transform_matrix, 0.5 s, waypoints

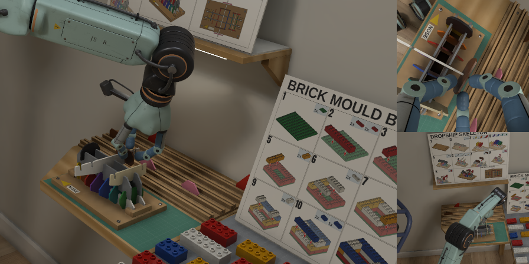R 540 -1 861, -17 39 -90, 87 49 5, 19, tips 0 -18 147, 15 9 147, -15 8 146. Base. Camera 338 -958 1322, 31 87 -39, 95 -29 10
matrix: -0.458 0.872 -0.170 0.540 0.781 0.487 0.391 -0.001 0.424 0.047 -0.905 0.861; gripper: 0.019; thumb: 0.000 -0.018 0.147; index: 0.015 0.009 0.147; middle: -0.015 0.008 0.146
base: 0.000 0.000 0.000

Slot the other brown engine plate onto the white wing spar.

matrix: -0.483 0.868 -0.113 0.541 0.797 0.489 0.355 0.019 0.363 0.081 -0.928 0.897; gripper: 0.014; thumb: 0.000 -0.016 0.147; index: 0.014 0.008 0.147; middle: -0.014 0.008 0.147
